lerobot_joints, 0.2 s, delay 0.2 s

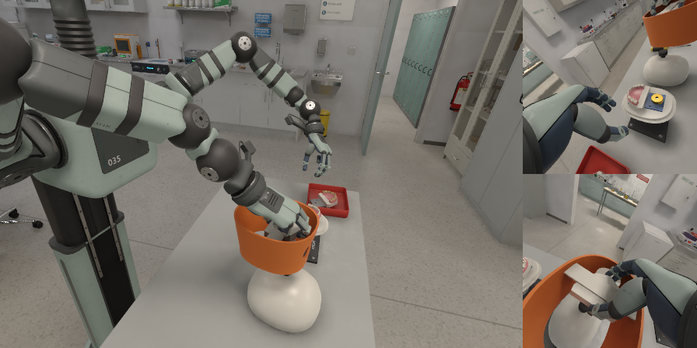R joints 132 18 48 107 32 7 9, 548 -13 1099, 1 42 -91, 100 -4 -1, 54, tips 14 6 105, 21 73 105, 5 71 105, -8 37 47. L joints 140 39 -12 89 -31 -36 -37, 520 331 1058, -15 -36 -92, -89 45 -3, 38, tips 12 -14 105, 20 -65 106, 5 -65 105, -9 -34 55. Torso joints 800. Base. Camera 665 -438 1448, -33 82 -47, 92 40 4
{"right_j1.pos": 132.4, "right_j2.pos": 18.2, "right_j3.pos": 48.1, "right_j4.pos": 106.7, "right_j5.pos": 31.7, "right_j6.pos": 6.6, "right_j7.pos": 9.4, "right_grip.pos": 67, "right_thumb_x.pos": 13.6, "right_thumb_y.pos": 5.6, "right_thumb_z.pos": 104.7, "right_index_x.pos": 20.6, "right_index_y.pos": 73.4, "right_index_z.pos": 105.2, "right_middle_x.pos": 5.3, "right_middle_y.pos": 71.2, "right_middle_z.pos": 104.8, "right_ring_x.pos": -8.3, "right_ring_y.pos": 36.6, "right_ring_z.pos": 47.1, "left_j1.pos": 140.5, "left_j2.pos": 39.4, "left_j3.pos": -12.4, "left_j4.pos": 88.8, "left_j5.pos": -30.5, "left_j6.pos": -36.0, "left_j7.pos": -37.1, "left_grip.pos": 47, "left_thumb_x.pos": 12.5, "left_thumb_y.pos": -13.9, "left_thumb_z.pos": 104.6, "left_index_x.pos": 19.7, "left_index_y.pos": -64.6, "left_index_z.pos": 105.6, "left_middle_x.pos": 5.1, "left_middle_y.pos": -64.7, "left_middle_z.pos": 105.1, "left_ring_x.pos": -8.5, "left_ring_y.pos": -33.8, "left_ring_z.pos": 55.0, "t1.pos": 799.9, "forward.pos": 0.0, "left.pos": 0.0, "turn_left.pos": 0.0}

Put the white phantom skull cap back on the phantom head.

{"right_j1.pos": 127.5, "right_j2.pos": 4.8, "right_j3.pos": 54.0, "right_j4.pos": 94.1, "right_j5.pos": 32.6, "right_j6.pos": 2.4, "right_j7.pos": 10.3, "right_grip.pos": 48, "right_thumb_x.pos": 14.6, "right_thumb_y.pos": 33.6, "right_thumb_z.pos": 99.7, "right_index_x.pos": 18.7, "right_index_y.pos": 59.5, "right_index_z.pos": 104.2, "right_middle_x.pos": 6.4, "right_middle_y.pos": 58.4, "right_middle_z.pos": 102.1, "right_ring_x.pos": -8.2, "right_ring_y.pos": 36.6, "right_ring_z.pos": 47.2, "left_j1.pos": 151.5, "left_j2.pos": 48.5, "left_j3.pos": -18.2, "left_j4.pos": 95.1, "left_j5.pos": -24.0, "left_j6.pos": -22.3, "left_j7.pos": -21.8, "left_grip.pos": 55, "left_thumb_x.pos": 12.4, "left_thumb_y.pos": -9.6, "left_thumb_z.pos": 104.6, "left_index_x.pos": 19.7, "left_index_y.pos": -68.8, "left_index_z.pos": 105.6, "left_middle_x.pos": 5.1, "left_middle_y.pos": -68.2, "left_middle_z.pos": 105.1, "left_ring_x.pos": -8.6, "left_ring_y.pos": -33.8, "left_ring_z.pos": 55.1, "t1.pos": 800.3, "forward.pos": 0.0, "left.pos": 0.1, "turn_left.pos": 0.0}
